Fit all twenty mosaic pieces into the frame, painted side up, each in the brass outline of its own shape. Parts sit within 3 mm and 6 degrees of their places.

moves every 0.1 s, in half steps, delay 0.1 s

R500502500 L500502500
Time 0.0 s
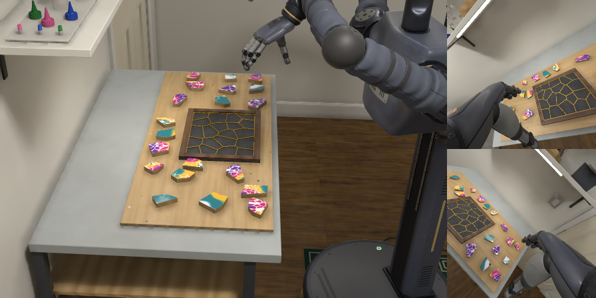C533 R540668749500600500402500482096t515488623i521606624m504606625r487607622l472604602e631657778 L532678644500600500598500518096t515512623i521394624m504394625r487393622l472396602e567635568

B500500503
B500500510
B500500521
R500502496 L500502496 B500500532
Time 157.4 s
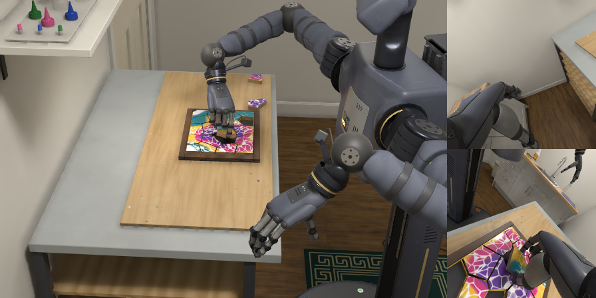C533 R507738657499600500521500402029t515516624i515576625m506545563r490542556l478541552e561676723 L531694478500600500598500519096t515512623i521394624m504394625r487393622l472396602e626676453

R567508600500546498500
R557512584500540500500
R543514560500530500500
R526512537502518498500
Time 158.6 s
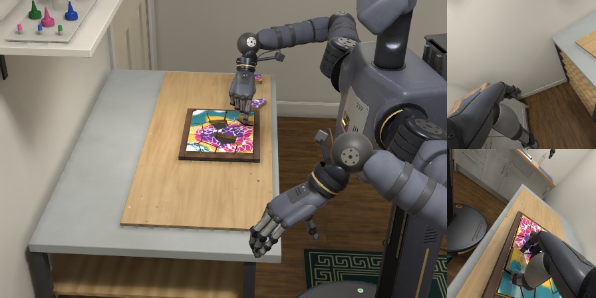C533 R522741679500600500481500402029t515516624i515576625m506545563r490542556l478541551e601685726 L531694478500600500598500519096t515512623i521394624m504394625r487393622l472396602e626676453

R502510500t502509499i501491499
R502508500t500503500i500497500l501500500
R502506500t499499500i500501500r500499500l500499501
Rt499498500i500502500
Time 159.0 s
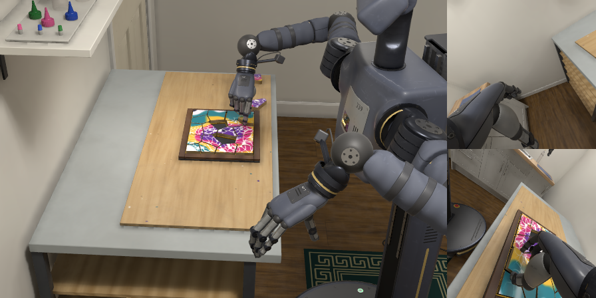C533 R522742679500600500480500402031t515515624i515576625m506545563r490543556l478542551e601685726 L531694478500600500598500519096t515512623i521394624m504394625r487393622l472396602e626676453

R504502502t499497500i500503500
Rt500497500i500503500
Rt500498500i500503500
R502502500
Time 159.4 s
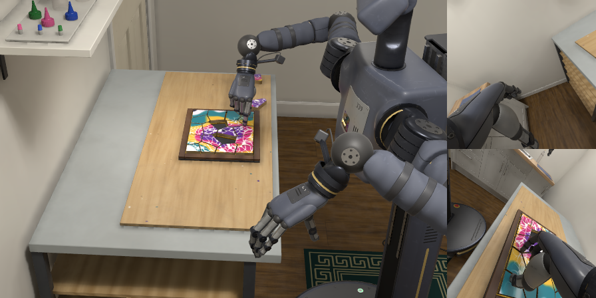C533 R522742679500600500480500402036t515511624i515579625m506545563r490542556l478541552e601685726 L531694478500600500598500519096t515512623i521394624m504394625r487393622l472396602e626676453

Ri500502500
Ri500502500
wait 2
R502496500
R502490504t500499500i500503500m500499502r500500502l501500501
R506486515m500499506r500500504l500500503
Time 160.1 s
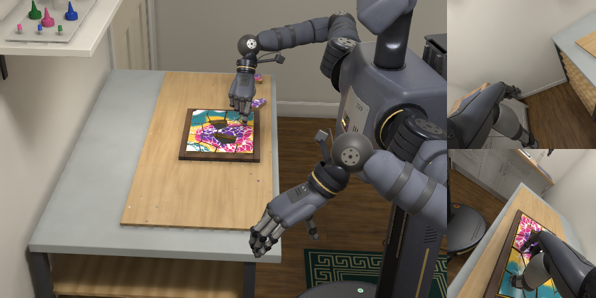C533 R522742679500600500480500402037t515511624i515581625m506545563r490542556l478541552e601685726 L531694478500600500598500519096t515512623i521394624m504394625r487393622l472396602e626676453

R508486535i500501500r500499503l501499503
R511490563m500500506r500499506
R513496589m500500506l501498503
R518500609r500500504l501499503e502504500
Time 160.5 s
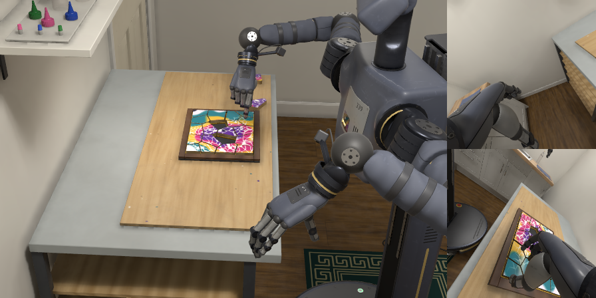C533 R524739689500600500480500402038t515510624i515583625m506544570r490540562l478540555e604685725 L531694478500600500598500519096t515512623i521394624m504394625r487393622l472396602e626676453

R519502621500498500500t500501500m500500503r500500502l501499503e494506501
R519502625r500500502e480500504
R519502627500498500500m500500501l500500502e471492507
R519502627e463496508
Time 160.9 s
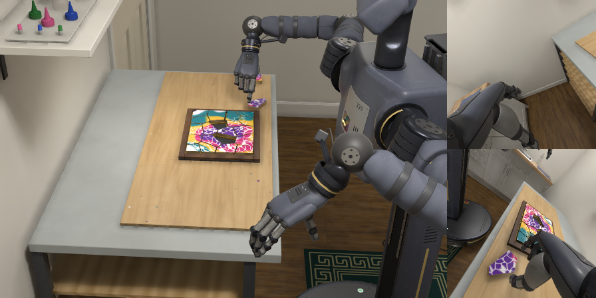C533 R527739715500600499481499402037t515511624i515583625m506544574r490540565l479539558e607687724 L531694478500600500598500519096t515512623i521394624m504394625r487393622l472396602e626676453

R517500625502498500500
R517504625
R517506623
R516512613502498500500
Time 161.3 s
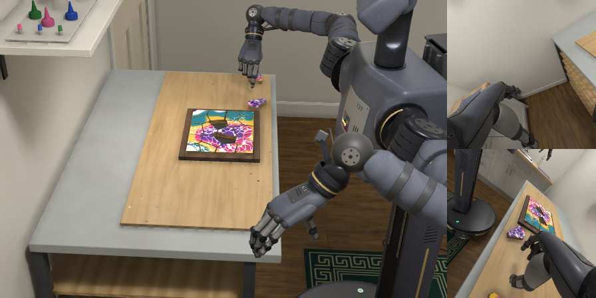C533 R531739742500600498481498402037t515511624i515583625m506544574r490540566l479539559e601686725 L531694478500600500598500519096t515512623i521394624m504394625r487393622l472396602e626676453

R514518597
R509520569504498500500
R504516542
R504510518
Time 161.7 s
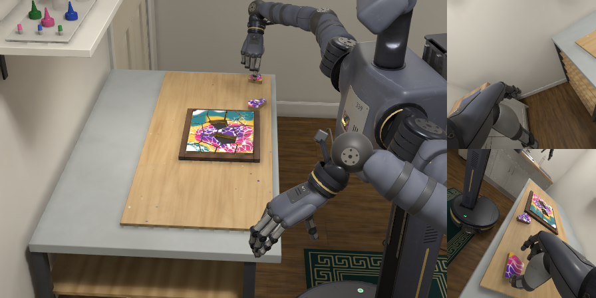C533 R534742760499600499482499402037t515511624i515583625m506544574r490540566l479539559e587683727 L531694478500600500598500519096t515512623i521394624m504394625r487393622l472396602e626676453

R503504506
hold
hold
R502508498
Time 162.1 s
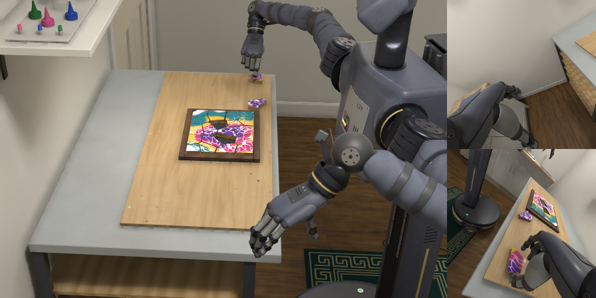C533 R534743761499600500482500402037t515511624i515583625m506544574r490540566l479539559e584682727 L531694478500600500598500519096t515512623i521394624m504394625r487393622l472396602e626676453

R500516498500498498500t500504500i500495500
R500516498t500505500
R500514500i500495500
R502508498t500504500i500495500
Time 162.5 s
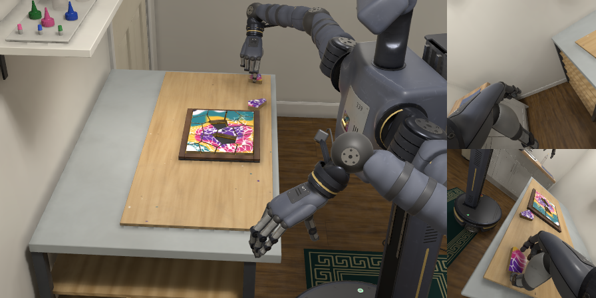C533 R534746761501600500483500401031t515514624i515579625m506544574r490540566l479539559e582682727 L531694478500600500598500519096t515512623i521394624m504394625r487393622l472396602e626676453

Rt500504500i500495500
hold
R504498498
R504486498t501507499i501493499m500500498r500500498l500501498
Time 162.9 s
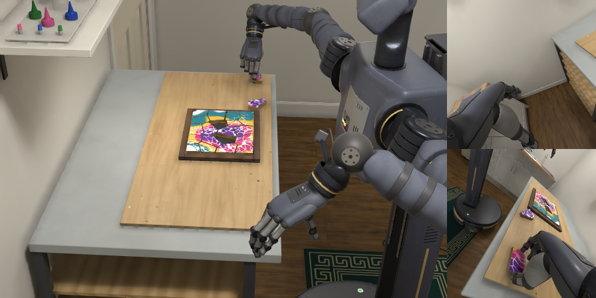C533 R533746761500600500483500401029t515516624i515576625m506544574r490540566l479539559e582682727 L531694478500600500598500519096t515512623i521394624m504394625r487393622l472396602e626676453

R502472496500502500500t501511498i501489498m500500497r500500497l501500497
R499466486500510500500m500500497l501501497
R495468472500524500500t501512498i502488498m500500497r500500497l501501497
R487476449500544500500m500500497r500500497
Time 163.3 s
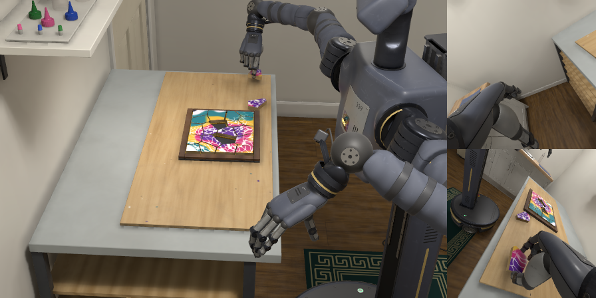C533 R533741759500600500478500402027t515517624i515575625m506544571r490540563l479540556e585682727 L531694478500600500598500519096t515512623i521394624m504394625r487393622l472396602e626676453

R477486430500562500500i501488498m500500497l500500498e588524491
R471494413500574502500m500500497r500500497l500500498
R468498403500584502500
R465500399500588502500m500500497r500501497l500501498
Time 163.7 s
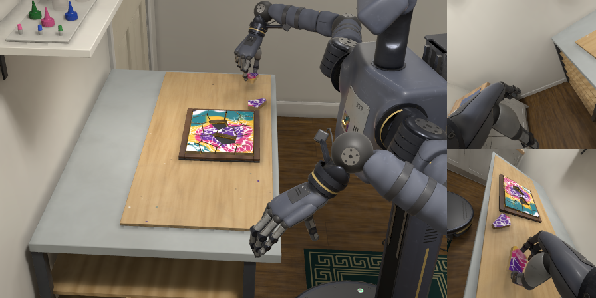C533 R527738744501600501436501423027t515518624i515575625m506544567r490540560l479540554e605687725 L531694478500600500598500519096t515512623i521394624m504394625r487393622l472396602e626676453

R465500401498586502500
R471502413498574502500m500500497r500501498l500501498
R474502426498564502500
R477504434498558502500
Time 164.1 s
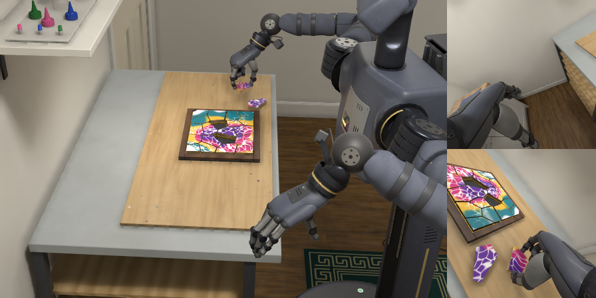C533 R520738724501600501404502471027t515518624i515575625m506544564r490541557l478541551e621683720 L531694478500600500598500519096t515512623i521394624m504394625r487393622l472396602e626676453

R479504436498554502500m500501499r499501499e475470513
R481502436498554502500e463504514 Le479494496
R480502440500554502500e450526517
R477502438500558500500
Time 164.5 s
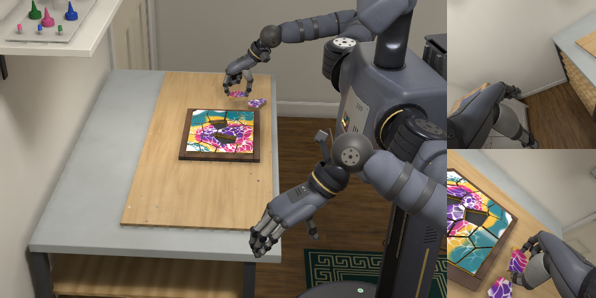C533 R515738710501600500401501511027t515518624i514575625m506545563r490542556l478541551e621677720 L531694478500600500598500519096t515512623i521394624m504394625r487393622l472396602e626676453

R475500432500564500500e393516531
R472500425500568500500e363524533
R469502419500574502500e322508527
R467502417500578502500e282476509
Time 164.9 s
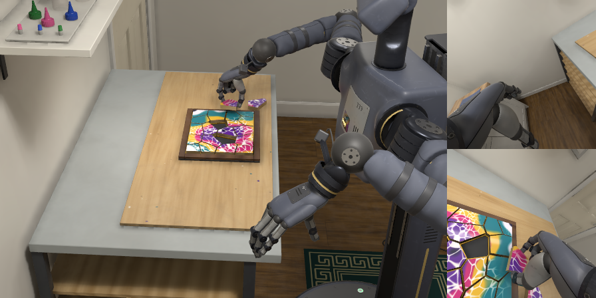C533 R509738695501600499416501555027t515518624i514575625m506545563r490542556l478541551e605683725 L531694478500600500598500519096t515512623i521394624m504394625r487393622l472396602e626676453

R469506419500574500500
R474510422502568498500
R482514440502554498500
R490514461500536500500
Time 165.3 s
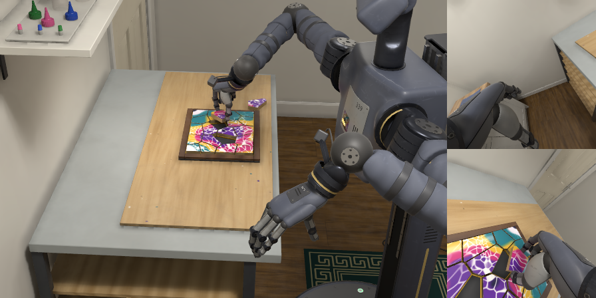C533 R502739678500600500454500589027t515518624i514575625m506545563r490542556l478541551e565677724 L531694478500600500598500519096t515512623i521394624m504394625r487393622l472396602e626676453

R498510484498518500500t500511498i502488498r500501499
R502504498
hold
R502502500
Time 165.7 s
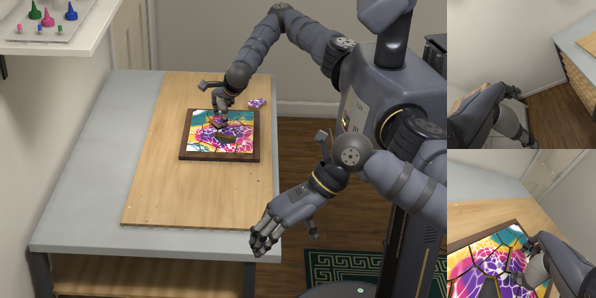C533 R501741675500600500465500594027t515518624i515575625m506545563r490543556l478541551e552675719 L531694478500600500598500519096t515512623i521394624m504394625r487393622l472396602e626676453

hold
R504502502
R504504504500498500500
R504506504
